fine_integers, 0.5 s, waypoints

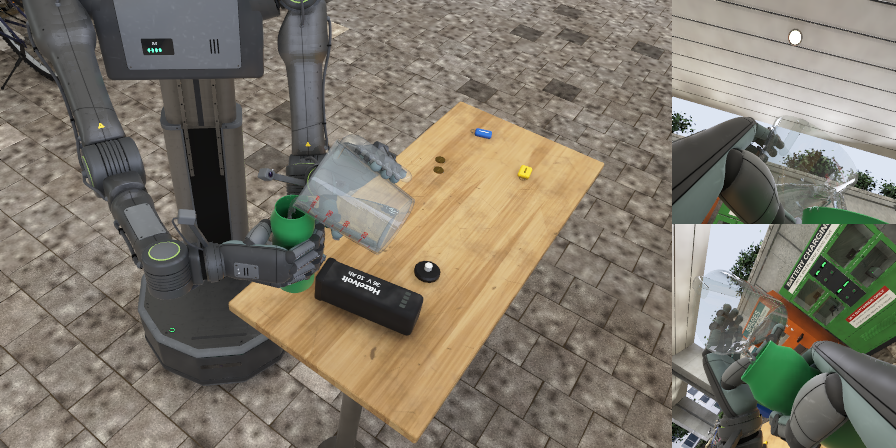R 666 233 343, -71 71 0, 71 71 0, 19, tips 19 34 145, 25 75 147, 6 67 147, -15 74 143, -33 97 129. L 743 293 464, 99 7 14, 16 -47 -87, 107, tips 16 5 147, 25 -121 148, 5 -117 150, -15 -114 145, -34 -116 126. Camera 1357 141 1042, -69 14 -71, 14 99 6
66590,23340,34296,-6187,-14802,-6119,1890,1860,3409,14532,2455,7459,14678,556,6699,14738,-1508,7401,14290,-3300,9733,12931,74311,29278,46352,-14473,7899,-15977,10675,1613,527,14733,2514,-12133,14827,497,-11725,15002,-1467,-11361,14534,-3358,-11597,12609

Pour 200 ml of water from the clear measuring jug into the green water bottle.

66554,23344,34296,-6254,-14962,-6139,393,2111,7006,13227,2483,6235,14386,544,6006,14529,-1395,6773,14107,-3303,9550,12987,74589,29848,44952,-17581,6922,-16502,9205,1834,-4577,14559,2454,-9529,15225,540,-10037,15036,-1367,-10662,14593,-3354,-11582,12616
